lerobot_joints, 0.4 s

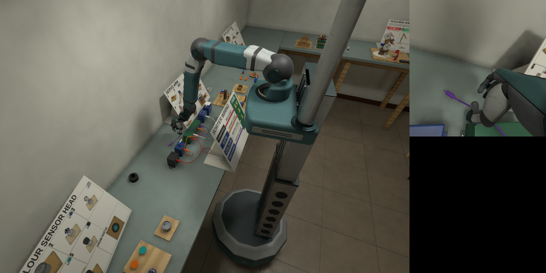R joints 15 83 90 -22 25, 567 -102 70, -2 27 -96, 81 -56 -18, 14, tips 17 26 106, 17 68 108, 6 44 74. Torso joints 943. Base. Camera 119 848 1043, 19 -69 -70, -96 -27 0
{"j1.pos": 14.5, "j2.pos": 82.5, "j3.pos": 90.0, "j4.pos": -21.6, "j5.pos": 25.3, "grip.pos": 15, "thumb_x.pos": 17.4, "thumb_y.pos": 26.5, "thumb_z.pos": 106.2, "index_x.pos": 17.5, "index_y.pos": 67.5, "index_z.pos": 107.7, "middle_x.pos": 6.4, "middle_y.pos": 43.7, "middle_z.pos": 74.1, "t1.pos": 943.4, "forward.pos": 0.0, "left.pos": 0.0, "turn_left.pos": 0.0}

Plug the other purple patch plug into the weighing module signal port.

{"j1.pos": 10.2, "j2.pos": 88.7, "j3.pos": 82.2, "j4.pos": -23.3, "j5.pos": 16.8, "grip.pos": 15, "thumb_x.pos": 17.3, "thumb_y.pos": 26.3, "thumb_z.pos": 106.2, "index_x.pos": 17.5, "index_y.pos": 67.6, "index_z.pos": 107.7, "middle_x.pos": 6.3, "middle_y.pos": 43.4, "middle_z.pos": 74.4, "t1.pos": 943.4, "forward.pos": 0.0, "left.pos": 0.0, "turn_left.pos": 0.0}
